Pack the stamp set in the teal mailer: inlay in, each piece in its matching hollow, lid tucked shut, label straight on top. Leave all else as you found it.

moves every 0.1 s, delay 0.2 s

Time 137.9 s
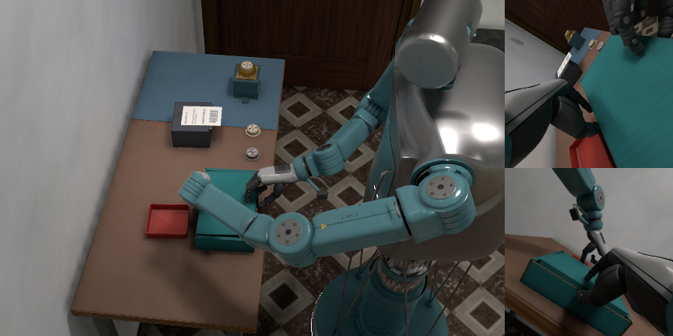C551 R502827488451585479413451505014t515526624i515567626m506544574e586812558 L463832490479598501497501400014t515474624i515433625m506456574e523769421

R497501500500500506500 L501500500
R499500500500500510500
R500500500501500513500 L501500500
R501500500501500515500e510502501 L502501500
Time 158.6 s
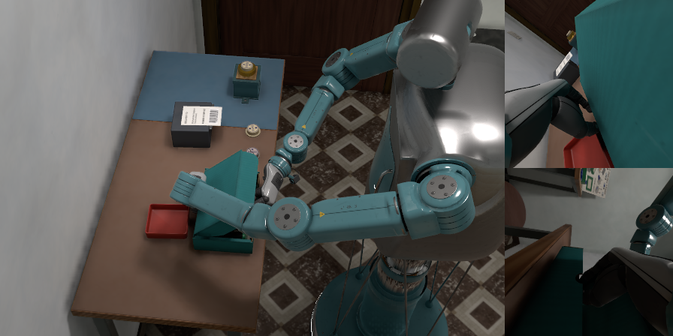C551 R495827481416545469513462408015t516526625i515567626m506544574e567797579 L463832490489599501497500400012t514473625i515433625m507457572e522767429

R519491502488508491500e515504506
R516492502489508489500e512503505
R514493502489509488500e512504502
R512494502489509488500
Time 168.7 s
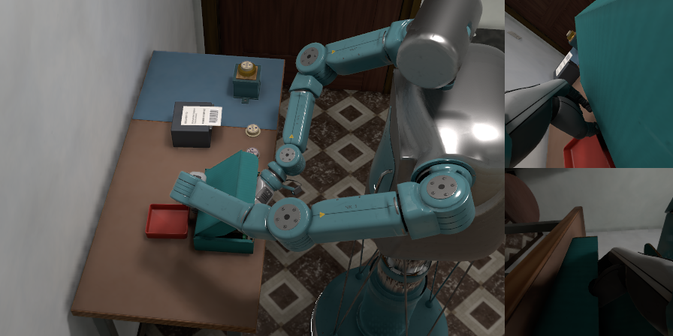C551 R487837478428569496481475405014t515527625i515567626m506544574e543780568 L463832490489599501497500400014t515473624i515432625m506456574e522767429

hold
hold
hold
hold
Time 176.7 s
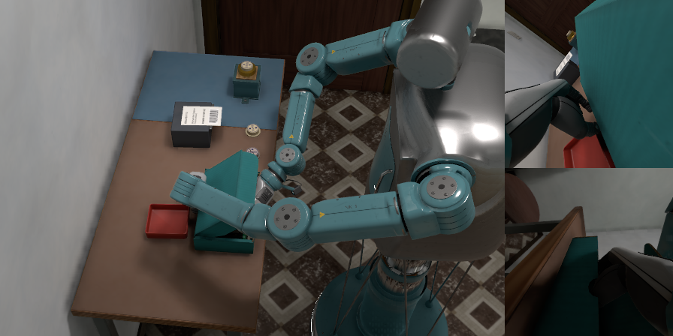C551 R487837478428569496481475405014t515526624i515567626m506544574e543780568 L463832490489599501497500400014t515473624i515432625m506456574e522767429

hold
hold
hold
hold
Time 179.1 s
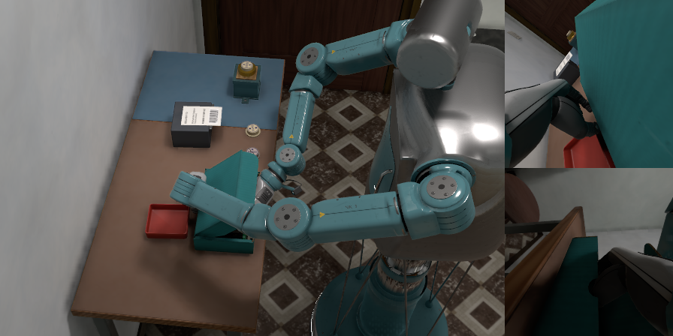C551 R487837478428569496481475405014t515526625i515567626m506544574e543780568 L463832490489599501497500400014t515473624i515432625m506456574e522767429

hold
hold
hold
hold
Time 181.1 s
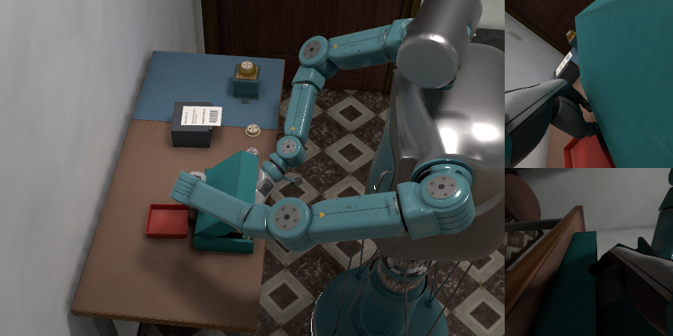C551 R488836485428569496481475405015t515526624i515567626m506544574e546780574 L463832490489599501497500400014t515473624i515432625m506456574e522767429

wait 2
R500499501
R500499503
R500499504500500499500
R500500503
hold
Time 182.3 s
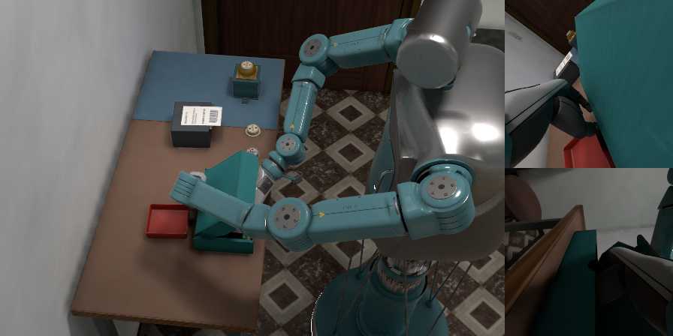C551 R488836487428570496481475405013t515527624i515567626m506544574e546779575 L463832490489599501497500400014t515473624i515432625m506456574e522767429

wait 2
Rt500498500
hold
R500500501
hold
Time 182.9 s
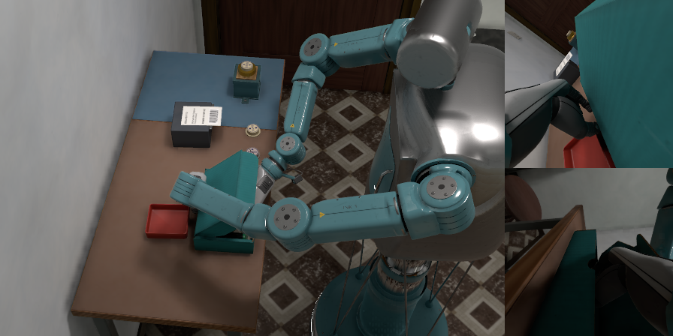C551 R488836487428570496481475405013t515527624i515567626m506544574e546779576 L463832490489599501497500400014t515473624i515432625m506456574e522767429

R500500501t500498501
hold
hold
Rt500498500
hold
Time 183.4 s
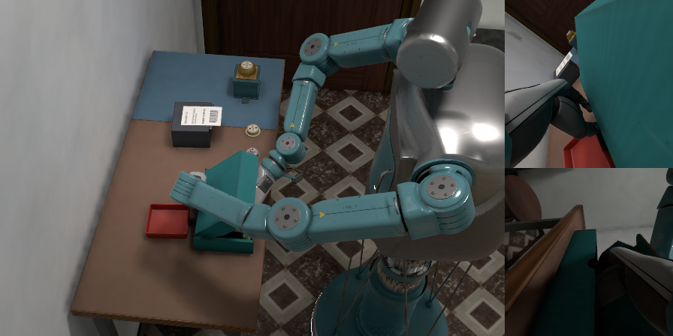C551 R488836487428570496481475405014t515526625i515567626m506544574e546779576 L463832490489599501497500400014t515473624i515432625m506456574e522767429

R500500497
R499499494
R499499490
R499499487t500501500
R499500485e494501487
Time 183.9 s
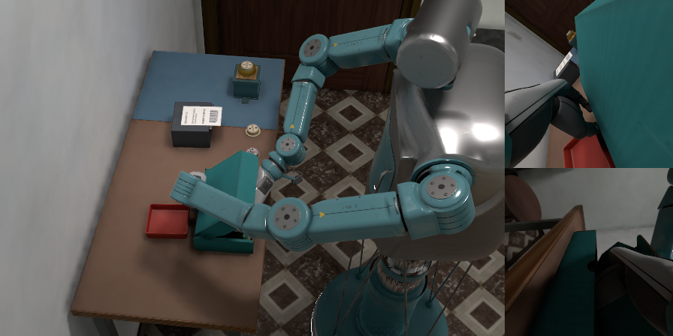C551 R487836485428570496481475405015t515525625i515567626m506544574e545779574 L463832490489599501497500400014t515473624i515432625m506456574e522767429

R499501487e495501488
R499501490e497501491
R500501494e499502494
R500500497e499501497
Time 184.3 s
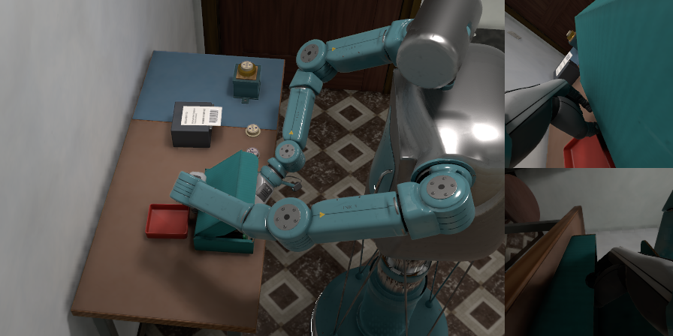C551 R487836480428570496481475405014t515526625i515567626m506544574e543779569 L463832490489599501497500400014t515473624i515432625m506456574e522767429

Re500500499
R500500500
hold
hold
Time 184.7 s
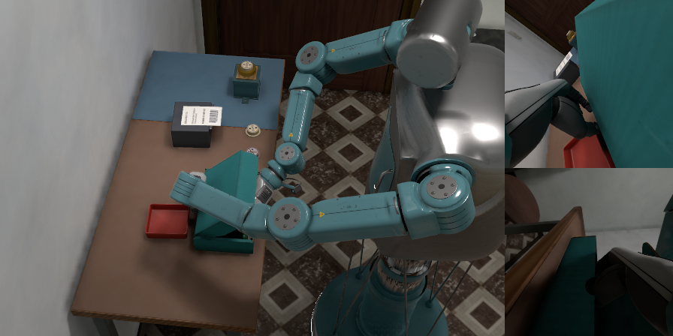C551 R487836479428570496481475405014t515526625i515567626m506544574e543780568 L463832490489599501497500400014t515473624i515432625m506456574e522767429

hold
R500500499
hold
hold
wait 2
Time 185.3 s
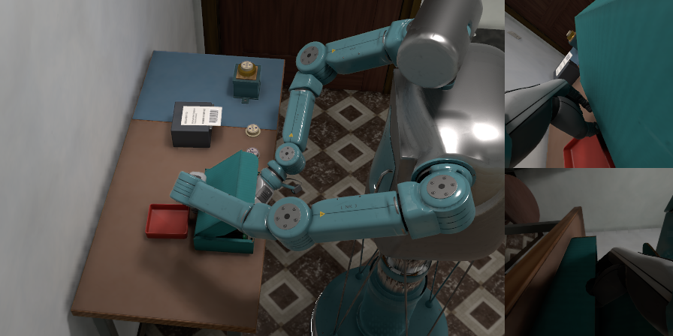C551 R487836478428570496481475405015t515526625i515567626m506544574e543780568 L463832490489599501497500400014t515473624i515432625m506456574e522767429

R500500499
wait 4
R500500499t501501500
hold
hold
hold
R500499502
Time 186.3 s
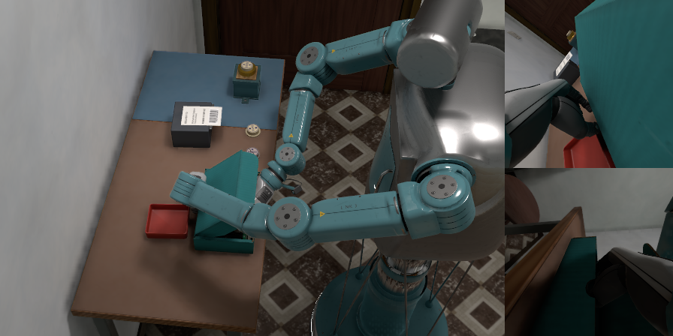C551 R487836478428570496481475405015t515526625i515567626m506544574e543780568 L463832490489599501497500400014t515473624i515432625m506456574e522767429

R500498504
R500498504
hold
hold
hold
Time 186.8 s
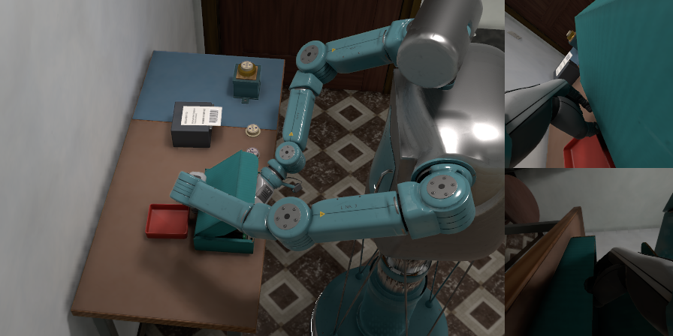C551 R487835479428570496481475405014t515526625i515567626m506544574e543779569 L463832490489599501497500400014t515473624i515432625m506456574e522767429

R502498502499496505500
R504495504498492510500
R506493505498489512500
R507491504498487513500e516510517
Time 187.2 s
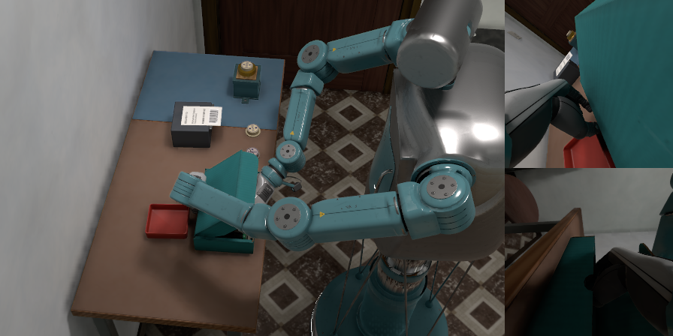C551 R488834480424564491488473405014t515526625i515567626m506544574e546781572 L463832490489599501497500400014t515473624i515432625m506456574e522767429

R510489503496488512500
R513488502495490511500
R516488500493493508500
R519489499491497504500
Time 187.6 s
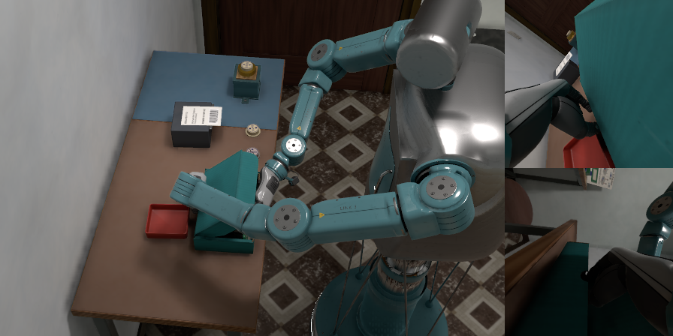C551 R492829481417550474509467406014t515526625i515567626m506544574e555787579 L463832490489599501497500400014t515473624i515432625m506456574e522767429

R521489500489501499500
R523488500488505494500
R521489501488508491500
R518492502488509489500
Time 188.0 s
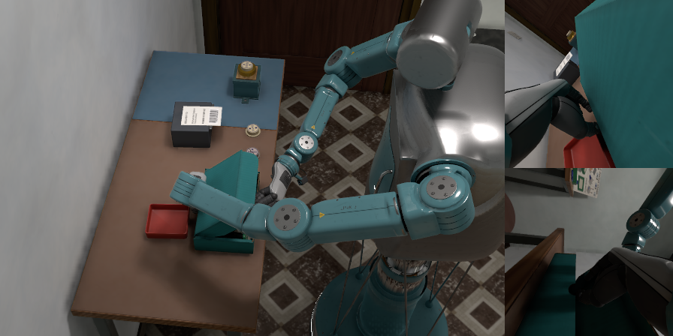C551 R500824481417546468508453412014t516526625i515567626m506544574e566795582 L463832490489599501497500400014t515473624i515432625m506456574e522767429

R514494502488509488500
R511494502489509488500
R510494502489509488500e507503500
R509494501489510488500e507503499
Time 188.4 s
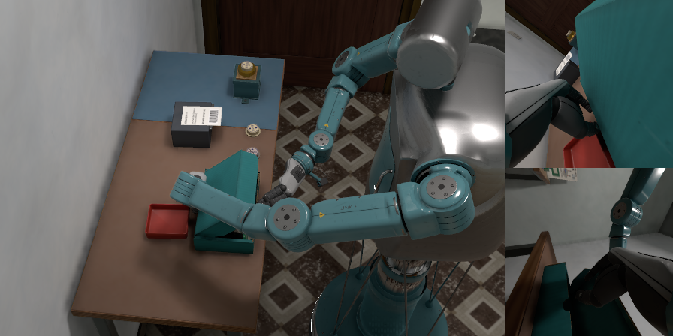C551 R507821482422555470488439422014t516526625i515567626m506544574e571797583 L463832490489599501497500400014t515473624i515432625m506456574e522767429

R507494501489510488500e507505496
R505493500489510488500e506507495
R504493500490511488500
R502491499491512488500 Lt501501500
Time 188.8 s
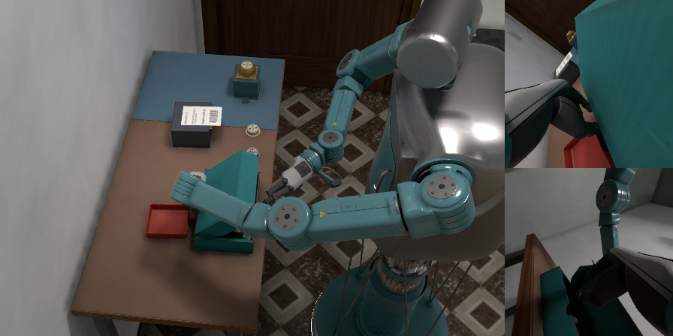C551 R511819482429564471465432436014t516526625i515567626m506544574e574799582 L463832490489599501497500400014t515473624i515432625m506456574e522767429

R501491499492512488500
R500491499492513489500
R498490499493513489500
R497488499494513488500
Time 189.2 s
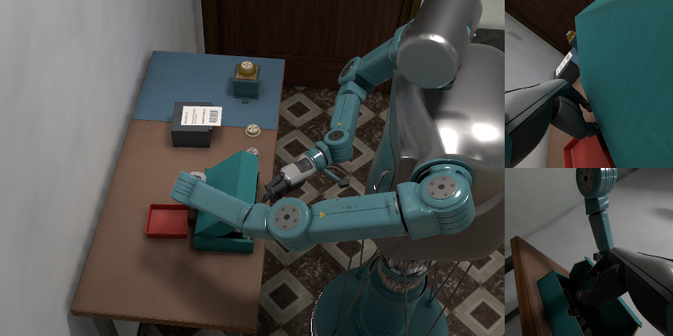C551 R511815482436573475442433453014t516526625i515567626m506544574e575802577 L463832490489599501497500400015t515474624i515432625m506456574e522767429

R497482500493513488500e492505480
R498477502492513488500e490503481
R497474504492512488500
R494474506492511487500
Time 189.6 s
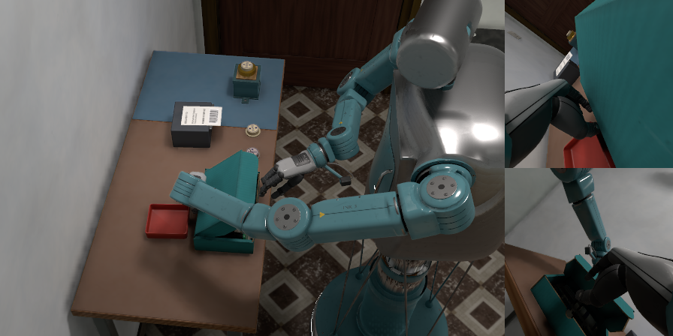C551 R511808482446581478424441473014t516526625i515567626m506544574e573805568 L463832490489599501497500400015t515474624i515432625m506456574e522767429

R487478507491511487500
R479484507491511488500
R473491507492510488500
R470497507493509489500
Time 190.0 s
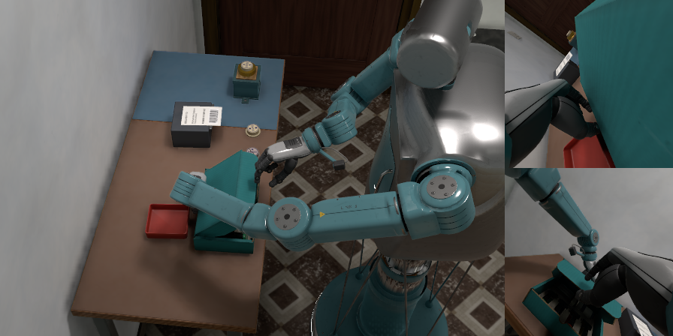C551 R506799485458587475411455493014t516526625i515567626m506544574e567805560 L463832490489599501497500400015t515474624i515432625m506456574e522767429

R474502506495507493500
R481506505497505496500e493497498
R489505503498502498500
R496502501
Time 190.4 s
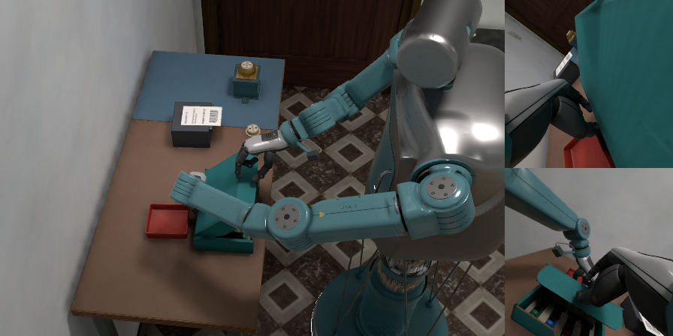C551 R495800487467590472406467506014t516526625i515567626m506544574e563803556 L463832490489599501497500400015t515474624i515432625m506456574e522767429

hold
hold
R499503500
R499506500
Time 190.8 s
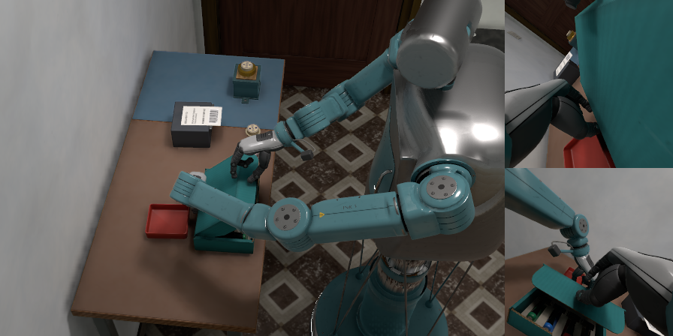C551 R494800487467590471406467506014t516526625i515567626m506544574e562803556 L463832490489599501497500400015t515474624i515432625m506456574e522767429

R500508500
R500509500 L501500500
R500510500500500501500t499500500
R500512500500500502500
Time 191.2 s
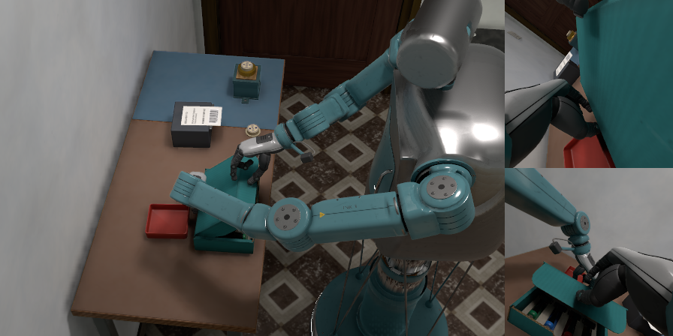C551 R494803487467590471406467506014t516526625i515567626m506544574e564804557 L463832490489599501497500400015t515474624i515432625m506456574e522767429

R500513500 Lt500499500
R500513500 L501500500
R501513500500500504500
R502513500501500508500
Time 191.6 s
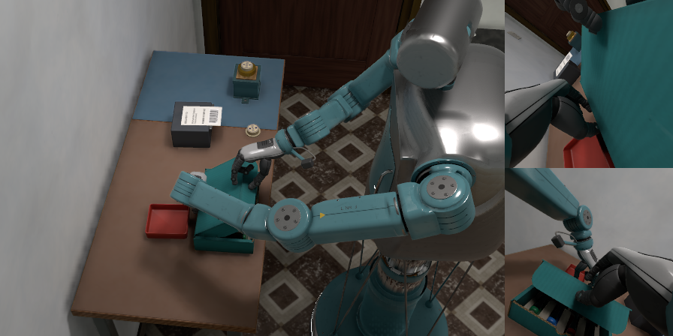C551 R495808487466589471406466506016t515525625i515567626m506544574e567805558 L463832490489599501497500400015t515474624i515432625m506456574e522767428

R503514500501501510500
R503514500501501510500t499504499 Lt501500500
R503514500501500509500 Li500501500
R502514500501500508500t499505499 Lt502500500
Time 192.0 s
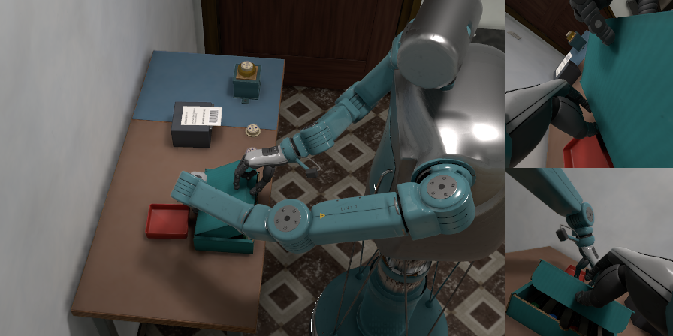C551 R496813487455585472411455507017t515523625i515567626m506544574e574808560 L463832490489599501497500400015t514474624i515432625m506456574e522767428

R501513500501500508500t499505499
R501510500501500507500t499505499 Li500502500
Rt499506499 Lt503500500
hold
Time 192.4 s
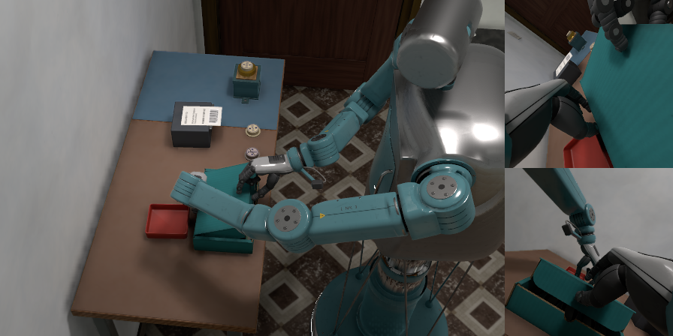C551 R497818487446580473416445506016t515525624i515567626m506544574e579810561 L463832490489599501497500400015t514474624i515432626m506456574e522767428

L501501500
Li500502499
R498501501500500501500 Lt504499500
R498502501500500502500e500499503
R498504501500500504500t498505499e501499502
R499506501500501506500
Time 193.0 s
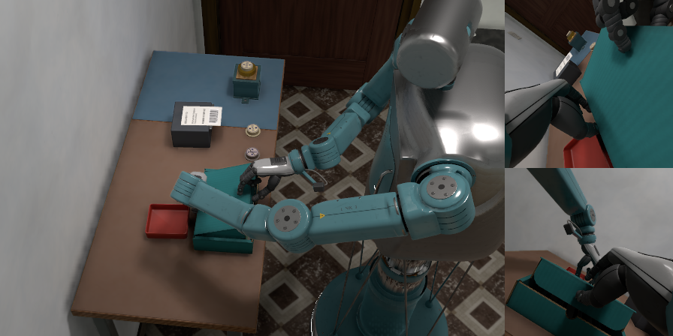C551 R497818487445579473417444505014t516526624i515567626m506544574e580810562 L463832490489599501497500400014t514474624i515433625m506456574e522767428

R500508501501501506500
R500509501501501507500 Lt505500500
R499508500501500507500 Li500501500
R499507500501500506500 Li500500501
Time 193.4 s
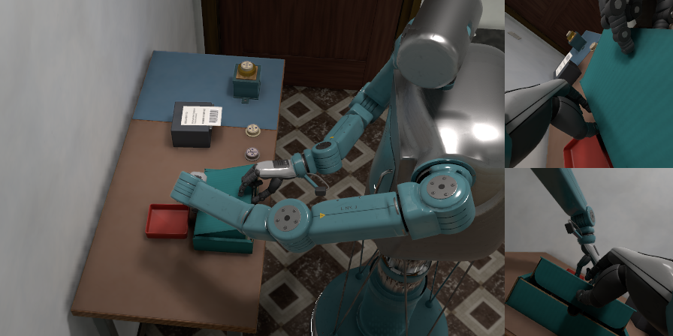C551 R498821487439575473421438505014t516527624i515567626m506544574e583811562 L463832490489599501497500400014t514474624i515433625m506456574e522767428

R499505501t498504500
R498503501499500497500
R497502501499500491500 L500500500t505500500
R497500501499501487500 Li500502499
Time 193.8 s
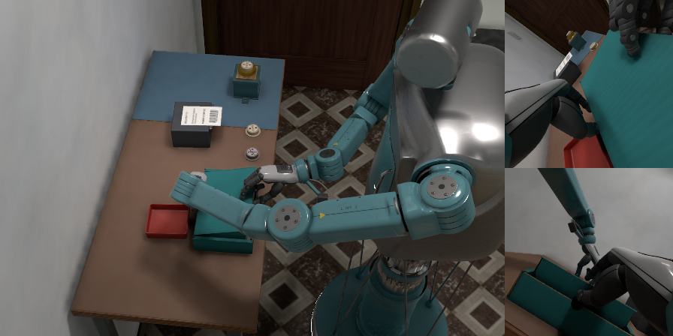C551 R499823487436572473425434505013t515527624i515567626m506544574e585811562 L463832490489599501497500400015t514474624i515432626m506456574e522767428

R498501501499501484500t498502500 L499501501
R498502501499500483500t499502500 Li500501499
R498503501499500483500t499503499i501500499e482495499 L499500501i500499500
R499504501499500484500
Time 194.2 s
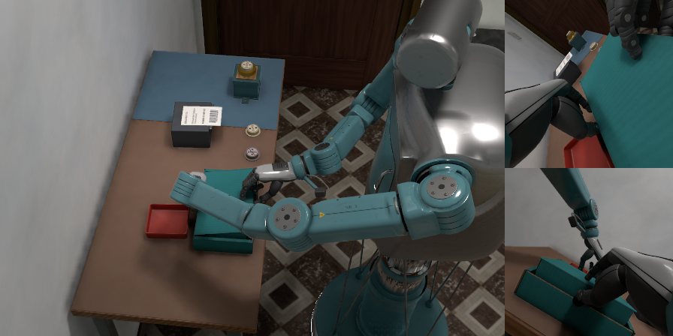C551 R499824487451583472413451506015t514526625i515568626m506544574e580810561 L463832490489599501497500400014t516474624i515434625m506456574e522767429

R499505500499500486500t500503499
R500506500499500489500i500499500
R501508500499500492500i500498500 Lt501499500
R500509500500500494500t501501500
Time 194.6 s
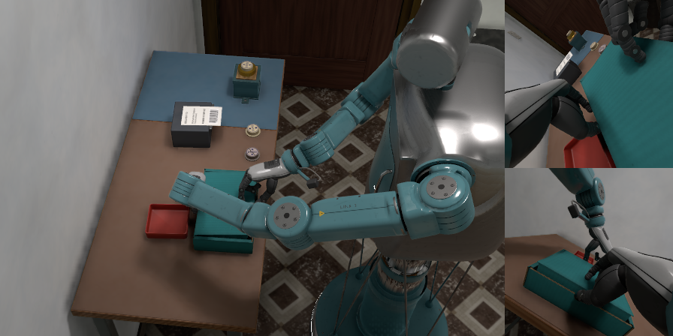C551 R499826487470591471405471507013t514528624i516569625m506544574e575809560 L462832490489599501497500400015t517474624i515433625m506456574e522767430

R500509500500500495500t501500500i499497500 Lt500499500
Rt501498500
R500503500 Lt500499500
Ri500497500 Lt499499500
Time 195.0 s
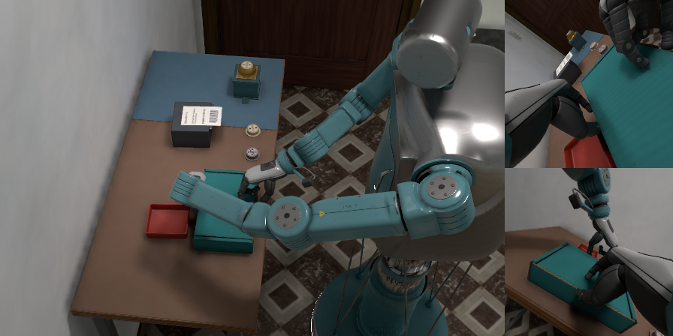C551 R500829487477593470403478507012t515529624i515568625m506544574e574808559 L463832490489599501497500400015t517474624i515433625m506456574e522767430

hold
R501502501i500497500 L500499500t499503500i500497500
R501495504 L501490500500497500500t499504500i500496500
R502487510501500500500i500496499 L502480499499493501500
R502479523502500501500i500499499e497493519 L505477499497485502500
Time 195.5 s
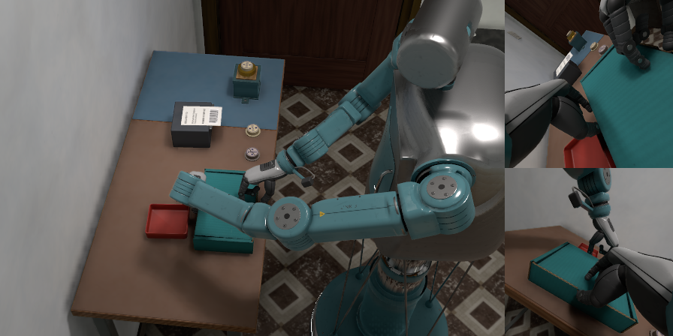C551 R500828488478593471403479507013t515527624i515567626m506544574e574808560 L463830490489599501499500400018t516476624i515430625m506456574e522767427

R503477536504500501500i500501500e499490530 L509479500496477502500
R503480545505500501500i500502500e502487536 L511484502496474501500
R502483549506500501500 L511488504496474500500
R500486550506500501500i500501500 L510492504496474500500
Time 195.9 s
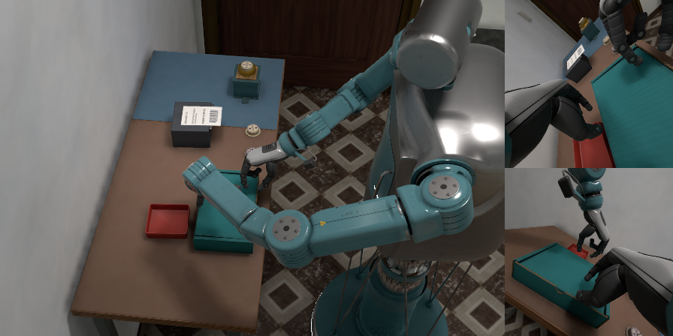C551 R501820502476594475403477506013t515527624i515566625m506544574e574805571 L466822490487599491527495404020t515477624i515429625m506456574e520760415

R498487550506501500500 L509494504496473499500
R496487550507501500500 L509495504496473498500
R495487550508501499500 L509496504496473498500
R495487550507501499500e506473534 L508496505496473497500e498494519
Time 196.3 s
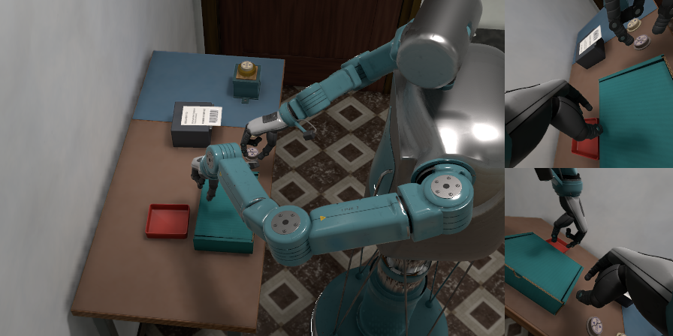C551 R500814524475596484403475504013t515527624i515567625m506544574e577797587 L470819491494598481561489422020t515477624i515429625m506456574e519756416

R495488550506501499500e509471533 L508497506496474496500e498494523
R497487550506501500500e515470531 L508498506496474495500e499496524
R500486550505502501500e519469530 L508498506497474494500
R502486548504502501500 L507498507499474493500
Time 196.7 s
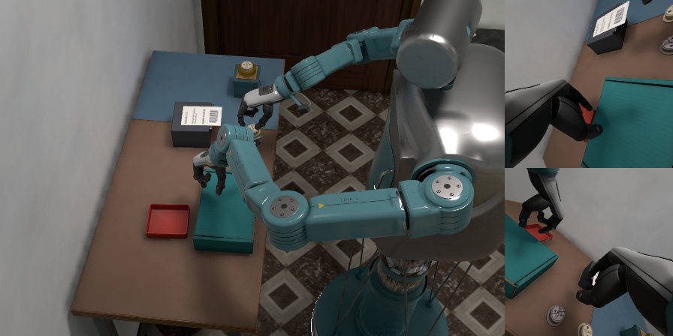C551 R498808546476597494403476503013t515527624i515567625m506544574e581785601 L474818493508597476586481452020t515477624i515429625m506456574e518754425

R502487543503501501500 L507499508499474493500
R500489533503501501500 L508499508500475493500
R500492523 L508499508501475492500
R500496511501500500500 L507499508502475492500
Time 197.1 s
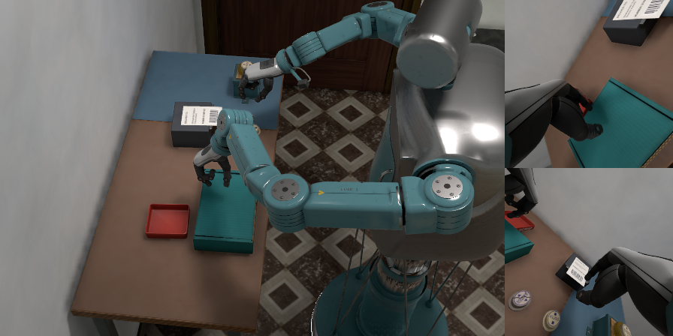C551 R498803564474597500404474504013t515527624i515567625m506544574e589772611 L478817496526595482595471488020t515477624i515429625m506456574e519755435

R500499503 L507500509503475492500
L508500510504476492500
R500500500 L508500510505476492500
L508500510506476492500e502500509
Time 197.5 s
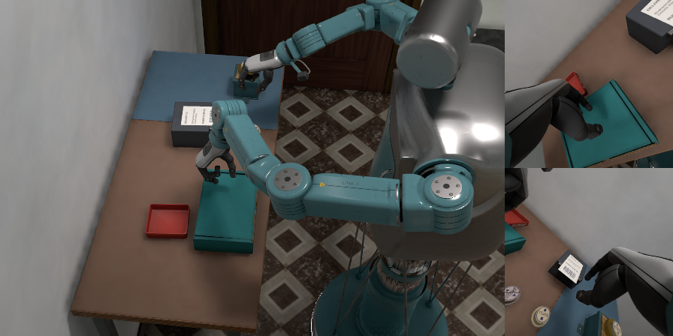C551 R498801567474597500403474503013t515527624i515567625m506544574e591770612 L482816501542591499589459521020t515477624i515429625m506456574e521756443

L508500511507476492500e501497506
L507500512507476492500e501498504
L508500513509476492500e500502499
L509500514510477492500e499503493
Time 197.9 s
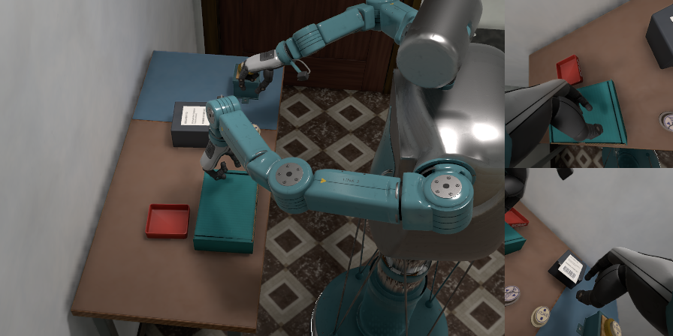C551 R498801567474597500404474503013t515527624i515567625m506544574e591769612 L486816507548584524571446546020t515477624i515429625m506456574e522756446

L509501514511478492500e498504490
L509502516513478492500e499511489
L508501518514479491500e502517488
L508501520516481490500
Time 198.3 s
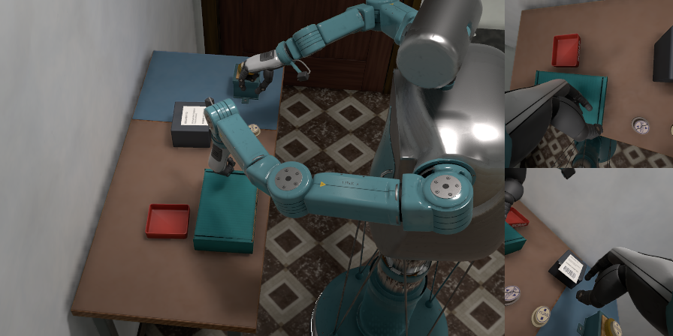C551 R498801567474597500404474503013t515527624i515567625m506544574e591770612 L489816514544572554546430555020t515477624i515429625m506456574e522758442

L508502522518483490500
L508501522519485490500
L509501522519485491500
L510500522519483492500
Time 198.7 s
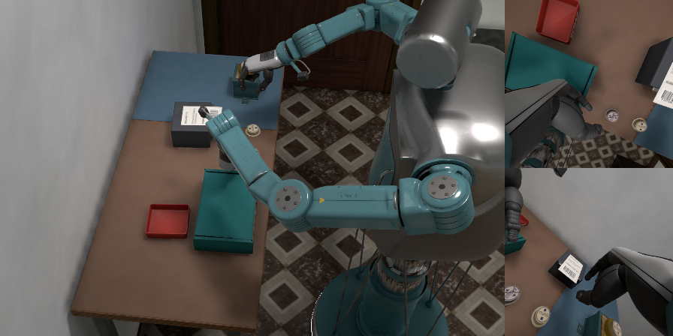C551 R498801567474597500403474503013t515527624i515567625m506544574e591770612 L492816525536549580521413544020t515477624i515429625m506456574e523767438

L511500520518482494500
L511499517517480496500
L512498514515479497500
L511497511511482498500e510517487
